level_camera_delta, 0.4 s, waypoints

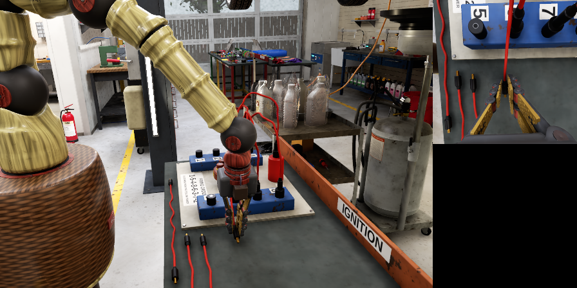R 32 506 750, -3 98 18, 99 0 17, 13. Base. Camera 548, -1 34 94, 100 4 0

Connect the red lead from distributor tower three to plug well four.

R500410520500443500487 B500500500
